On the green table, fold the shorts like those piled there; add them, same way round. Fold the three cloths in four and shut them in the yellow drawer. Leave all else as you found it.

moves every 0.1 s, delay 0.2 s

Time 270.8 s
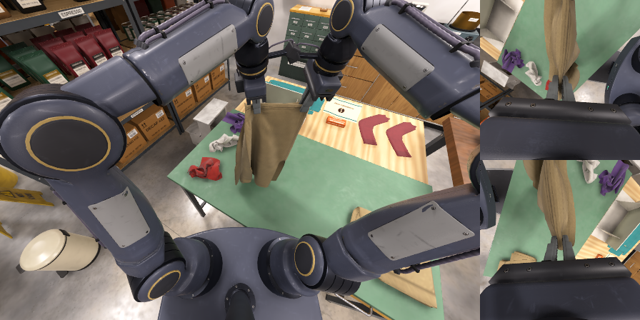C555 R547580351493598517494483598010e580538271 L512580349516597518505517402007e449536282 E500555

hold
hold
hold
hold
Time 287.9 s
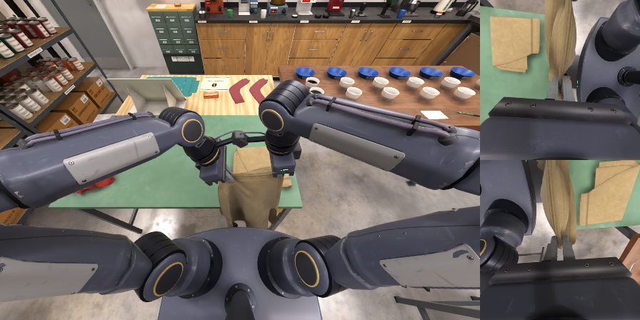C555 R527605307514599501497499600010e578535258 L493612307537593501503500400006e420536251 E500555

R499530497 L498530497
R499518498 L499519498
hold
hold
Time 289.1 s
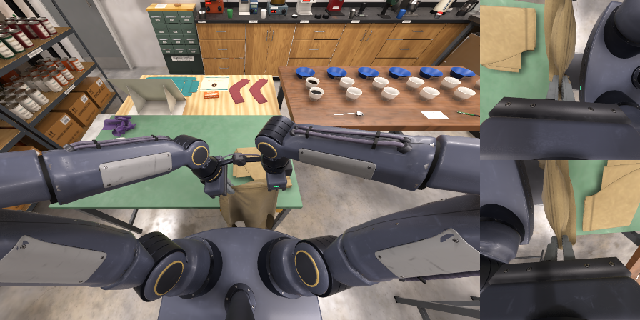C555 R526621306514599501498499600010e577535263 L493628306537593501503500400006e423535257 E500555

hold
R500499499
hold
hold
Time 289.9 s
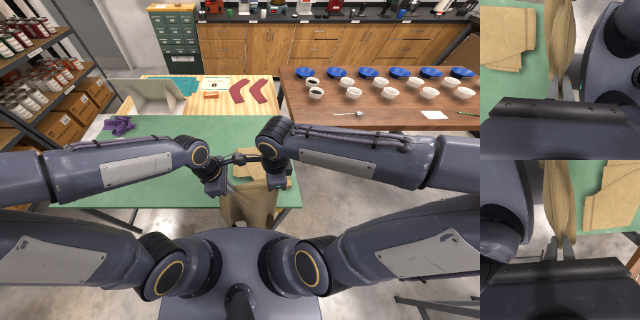C555 R526621306514599501498499600010e577535263 L493628306537593501503500400006e423535257 E500555

hold
hold
hold
hold
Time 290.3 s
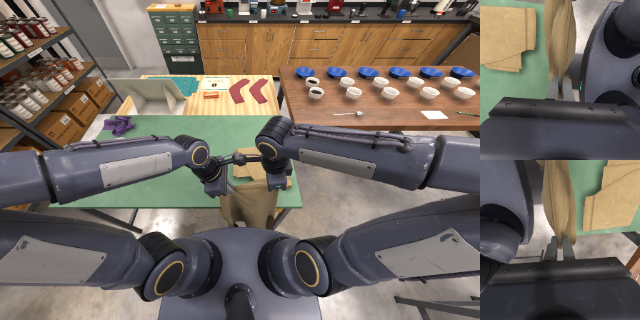C555 R526621306514599501498499600010e577535263 L493628306537593501503500400006e423535257 E500555

hold
hold
hold
hold
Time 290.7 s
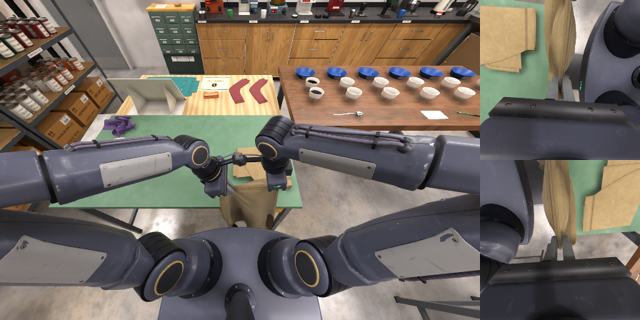C555 R526621306514599501498499600010e577535263 L493628306537593501503500400006e423535257 E500555

hold
hold
hold
hold
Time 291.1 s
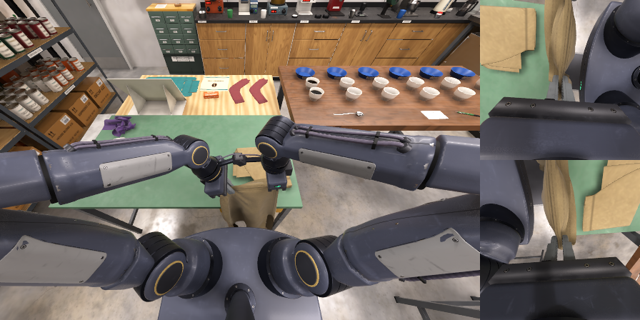C555 R526621306514599501498499600010e577535263 L493628306537593501503500400006e423535257 E500555

hold
hold
hold
hold
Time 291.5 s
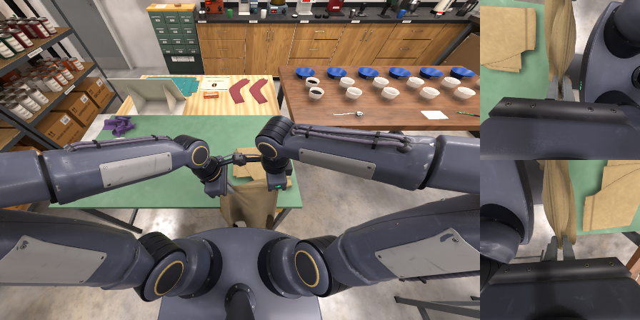C555 R526621306514599501498499600010e577535263 L493628306537593501503500400006e423535257 E500555

R499515499500500501500 L499515499
R499532499 L498530499500500501500
R499538500500500502500 L498536499
R498538499 L498537499500500501500
R498536498500499502500 L498535499500500501500
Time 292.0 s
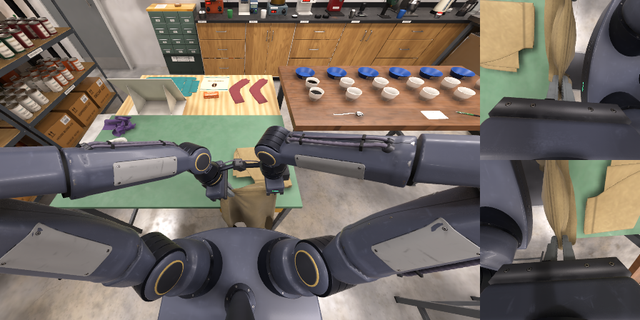C555 R526630306513599501498500600010e576536267 L492637306537593501503500400006e425534261 E500555

R498536498 L498535499500500502500e520503533
R498536499500500502500 L498535498e522505535
R498537499 L498535498500500501500e520509537
R498538498500500502500 L498535499500500501500
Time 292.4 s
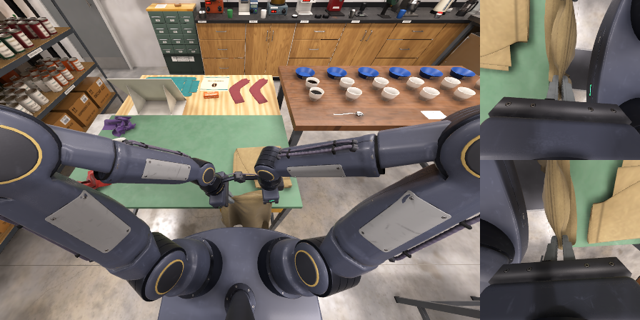C555 R525649306511599500497500600010e572539282 L491655305534594501503500400006e434536280 E500555

R498536499e488515535 L497535499500500502500
R498536499500500502500 L498535498
R498536498 L498534499500500501500
R498536498500499502500 L498534500500500502500
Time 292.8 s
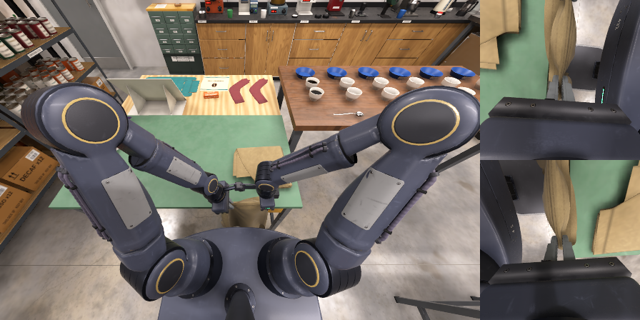C555 R525664306509600500497500600010e568543294 L491670305533595501503500400006e442541293 E500555

R498533500499499502500 L498530501499500502500
R499527503498500504500 L499522502498500503500
R500520507498500505500 L499515506498499505500
R501518508498499505500 L500512506497499506500
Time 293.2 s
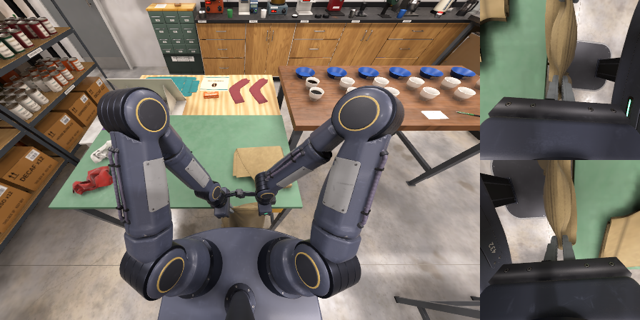C555 R524681307505600498497502600010e558554310 L490685306529596500503499400006e452554310 E500555

R500517508498499505500 L500510507497500505500
R501512510498500504500 L500507509498500504500
R502507513498499503500 L501504511498499503500
R502503514499499502500 L503501513
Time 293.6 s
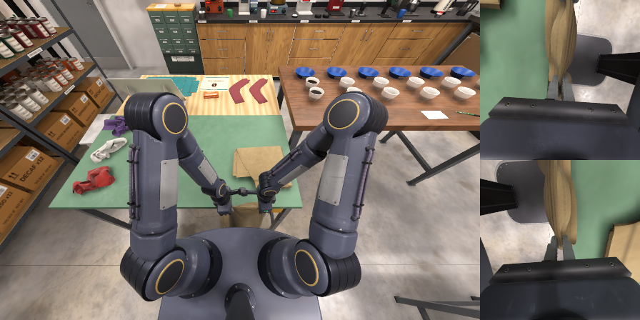C555 R524689311498600495496505600010e561560316 L490690310522597496504495400006e459557313 E500555

R503500515499500501500 L503499514499500501500
R503499515499500501500 L503499514499500501500
R503500515 L503499514499499501500
R503501515500499501500 L503499514499499501500
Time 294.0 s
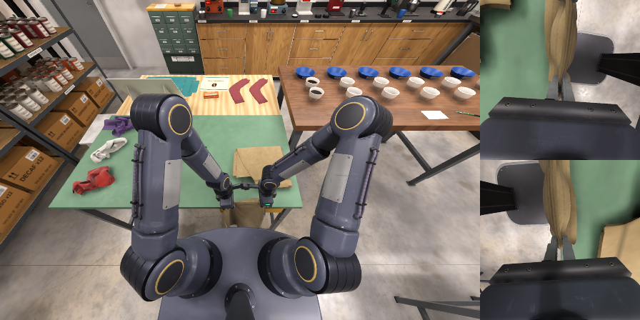C555 R525689317495600493495507600010e566563318 L491690315520598495505494400006e460557313 E500555

R503500515 L503498515
R503500515499499501500 L503498515499500501500
R503500515 L503499515
R504498514 L503498514
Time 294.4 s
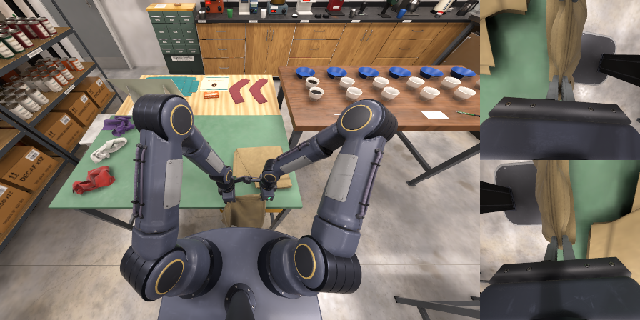C555 R527690325494599491494508599010e573567319 L492690323518598493506492401006e460559314 E500555

R504496514 L504495514500499500500
R504495515 L504494513
R504495515500499500500 L505494514500499500500
R504495515 L504495514
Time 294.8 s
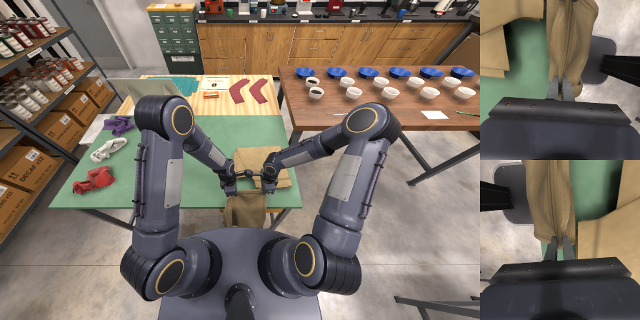C555 R528689331493599491493509599010e576569318 L494689328518598493506491401006e460559315 E500555

R504495514 L504495514
R504495515501499500500 L504496514
R505496515 L504497514501499500500
R504498515 L504498514e505504502
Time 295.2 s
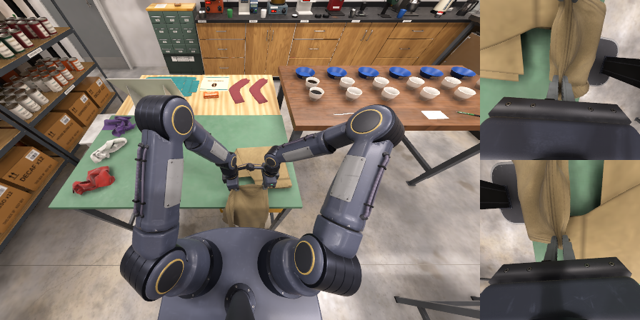C555 R530687337493599490492509599010e579570318 L496687335518598492507491401006e460559315 E500555

R504499515 L504498515e505505503
R504500515501500500500 L504499516
R504500515 L504499515501500500500
R504499515501500499500 L504499516
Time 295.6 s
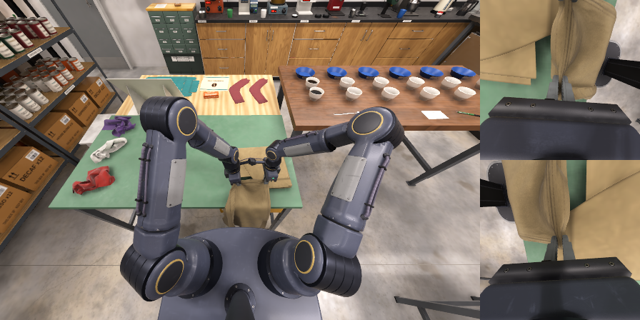C555 R532687344493599491492509599010e580572318 L498687342518598493508492401006e461561316 E500555

R504499515 L504499516
R504499516501500500500 L504499516
R504499516 L504499515501500500500
R504499516502500500500e504509503 L504499516
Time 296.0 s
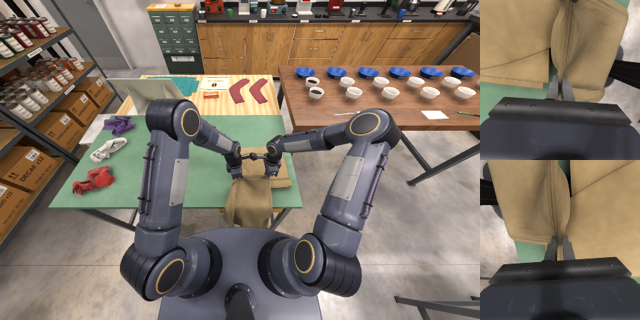C555 R534687351494599492492508599010e581574320 L500687349518598494508492401006e462563318 E500555

R504500515e503510504 L503500515
R504500515 L504500516
R504499515 L504499516502500500500
R504499515501500500500 L503499515
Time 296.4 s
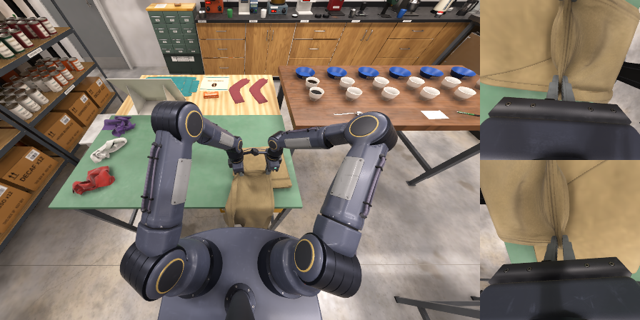C555 R536687358493600493492506599010e582577321 L501687356518598494508493401006e463566320 E500555

R503499514 L503500514
R502499509 L502500509
L500499503
hold
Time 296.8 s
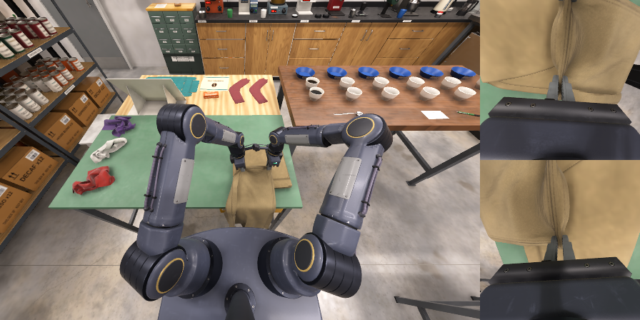C555 R537687365493600494492506600010e582580322 L503687362518598496508494400006e464569322 E500555

hold
hold
hold
R499500499
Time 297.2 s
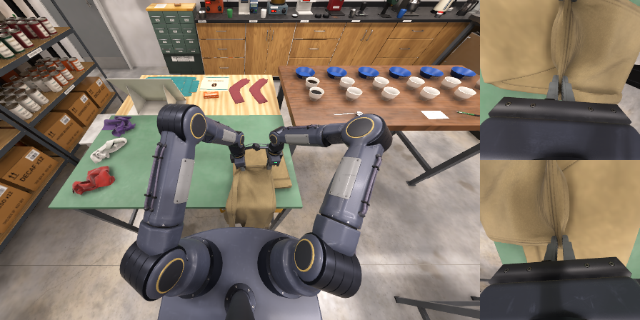C555 R538687365493600494492506600010e582580322 L503687363518598496508494400006e464570322 E500555

hold
hold
hold
hold
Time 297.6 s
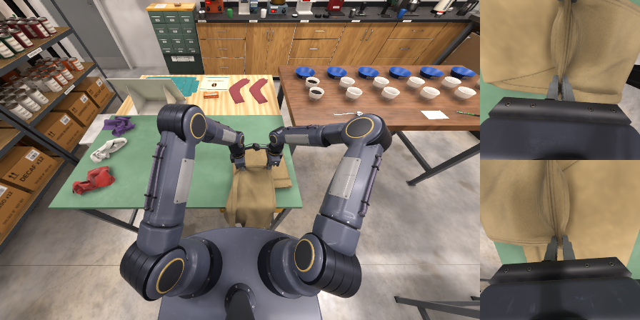C555 R537687365493600494492506600010e582580322 L503687362518598496508494400006e464570322 E500555

hold
hold
hold
R501499507502500500500 L502500507502500500500
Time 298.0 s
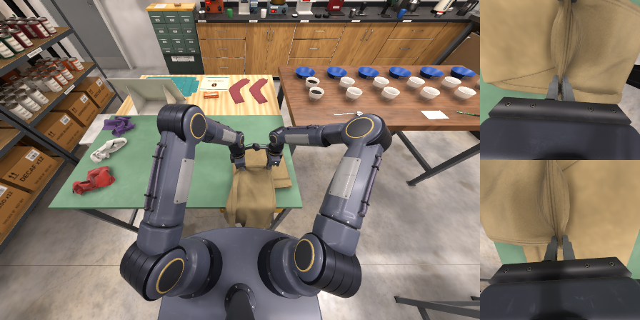C555 R537687365493600494492506600010e582580322 L503687362518598496508494400006e464570322 E500555

R504499515503500500500 L504500515504499500500
R505499518504500500500 L505500518504499500500
R505499517504500500500 L505499518504500500500
R505499517504500500500 L505499518505500500500
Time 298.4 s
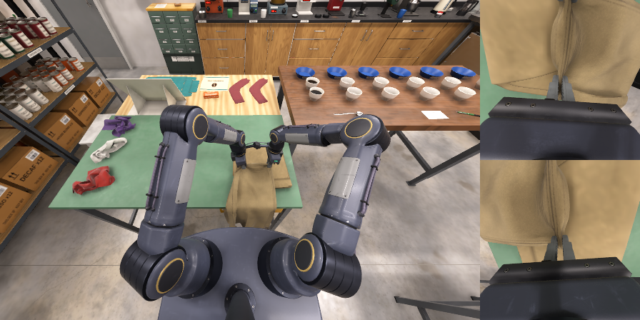C555 R539687371493600497492502600010e582581323 L505687368518598499508498400006e466572323 E500555

R505499518505500500500 L505500518505500500500
R505499518505500500500 L504500518504500500500
R504499517504500500500 L504500518504500500500
R504499517504500500500 L504499518505499500500
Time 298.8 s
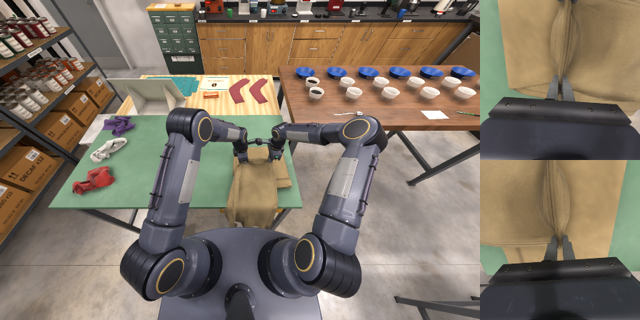C555 R541687378493600503492497600010e582583323 L507687375517598504508503400006e467574324 E500555

R505499517504500500500 L504499517505499500500
R505499518505500500500 L504499518506500500500
R504499518507500500500 L504499519507500500500
R503498518507500500500 L504499519507500501500
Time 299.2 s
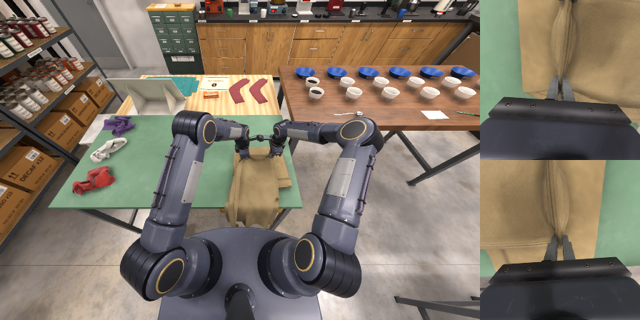C555 R543687387492599509492490599010e582585325 L509687384517598512508510401006e470578325 E500555

R504498518507500501500 L504499518507500501500
R504499518507500501500 L504499518507500500500
R503499518507500500500 L504499518507500500500
R503498518507500500500 L503499519507500501500
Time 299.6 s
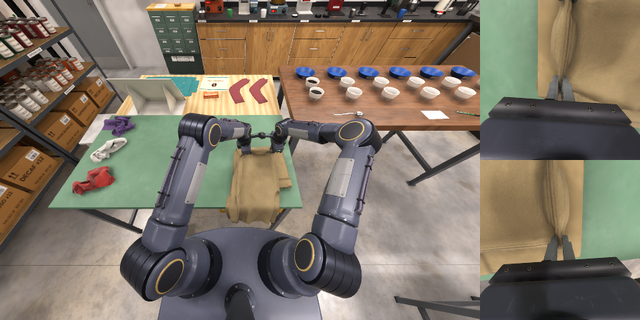C555 R545687394491598518492481598010e582586325 L511687391516597520508519402006e472580325 E500555

R503498518507500500500 L504498519507500501500
R504498518507500500500 L504499518507500500500
R503498518506500501500 L503499518508500500500
R504498519507500501500 L503499518508500500500
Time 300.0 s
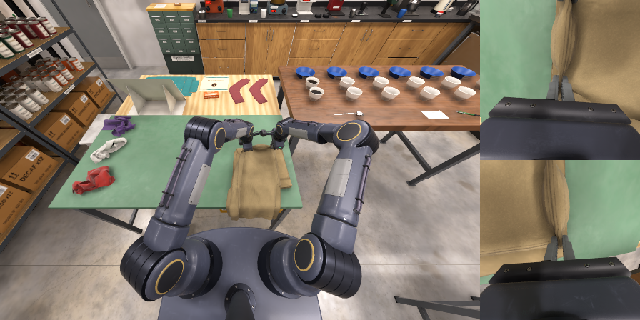C555 R547686402491596528493471595010e582588326 L513686400515595529507528404006e475583326 E500555

R504499517506500500500 L504498517507500500500
R502498509504500500500 L502498510
hold
hold
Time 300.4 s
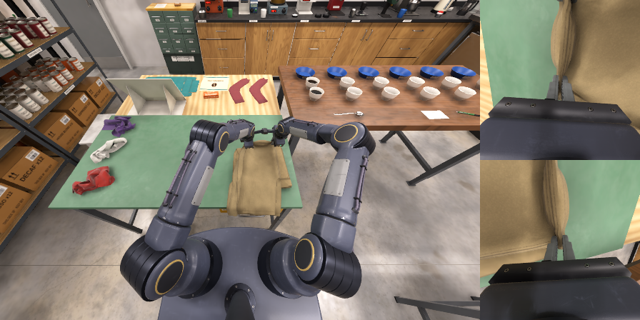C555 R548686410490593537493463592010e582591327 L514686407515591538507537408006e478588326 E500555

R499499499 L499499499
hold
hold
hold
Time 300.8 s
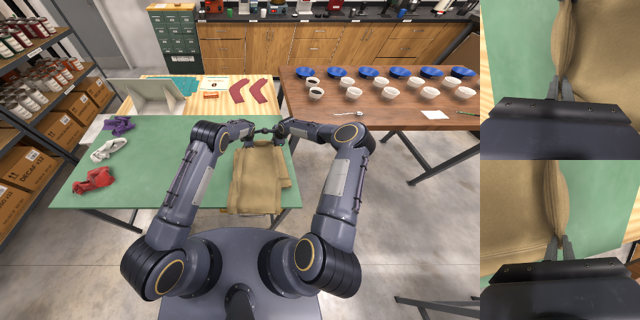C555 R549686410490592537493462592010e582591327 L514686408515591538507537408006e478588326 E500555

hold
hold
hold
hold
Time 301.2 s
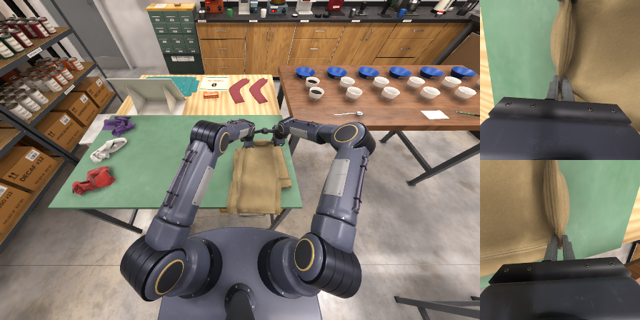C555 R548686410490592537493462592010e582591327 L514686408515591538507537408006e478588327 E500555

hold
hold
hold
hold
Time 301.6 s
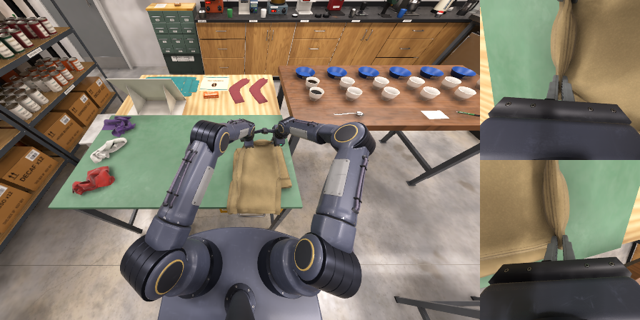C555 R548686410490592537493462592010e582591327 L514686408515591538507537408006e478588326 E500555

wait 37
R500499498 L500499498 B501500500
R500499496 L500499496 B503501500
R501499495 L500499495 B504502500
R501499494e505501498 L500499494 B505502500
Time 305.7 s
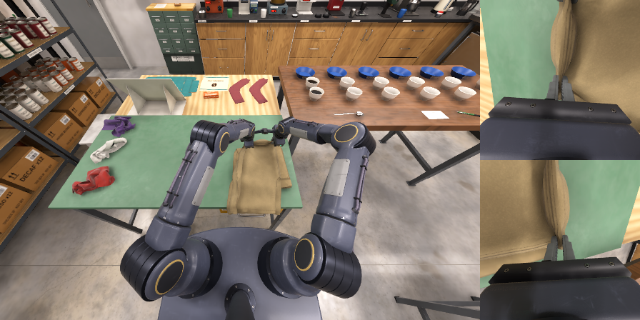C555 R549686410490592537493462592010e582591327 L515686407515591538507538408006e478588326 E500555

R501499493 L501499493 B506502500
R502499492 L502499493 B507502500
R502500491 L502500492 B508502500
R502499490 L502499490 B509502500
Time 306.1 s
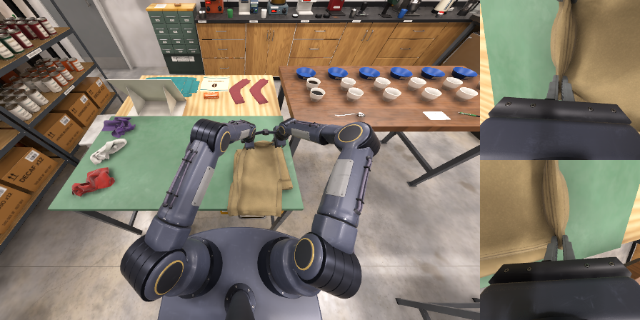C555 R549686408490592537493462592010e584590325 L515686405515591538507538408006e478586325 E500555

R502498490 L502499489e509495494 B509503500
R503498489 L503498489e509495494 B510504500
R503499488 L503498488e506495495 B511504500
R503500487 L503499487e505495496 B512504500
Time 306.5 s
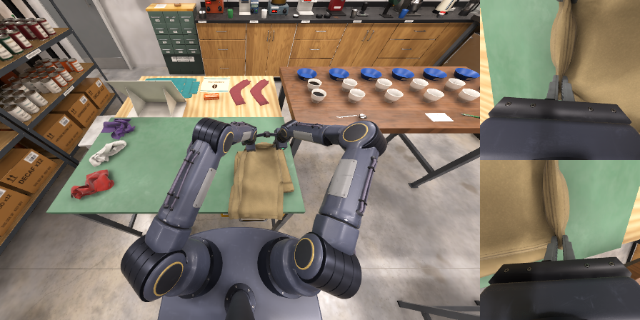C555 R551686404490592537493462592010e585587323 L516686401515591538507538408006e481583323 E500555

R504500486 L503500486e506495495 B513504500
R503498485 L504499486e506494494 B514504500
R503499485 L503499486e506495495 B514504500
R504499485 L504499484e506494494 B515505500
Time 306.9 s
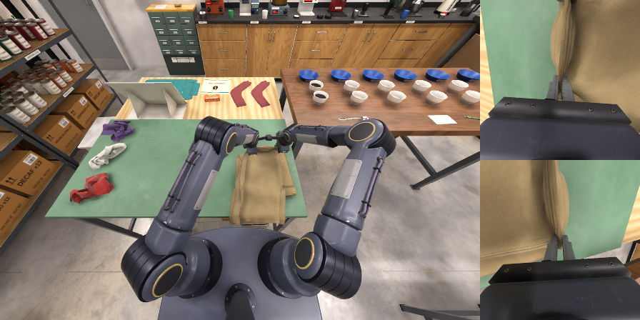C555 R553686398490592537493462592010e587584321 L518686395515591538507538408006e484580320 E500555

R504499484 L504499484e508495493 B515505500
R504499484 L504499484e507495493 B515505500
R505499483 L504499484e507495493 B516505500
R504499484 L504499484e507495493 B516505500
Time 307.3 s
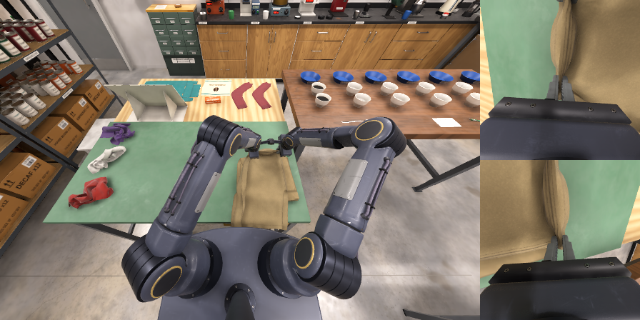C555 R555686392490592537493462592010e589580318 L521686389515591538507538408006e487577317 E500555

R504499483 L505499484e508495492 B516505500
R504499483 L505499483e508496492 B516505500
R504499483 L504499483e508496492 B516505500
R504499483 L504499484e508496491 B516505500
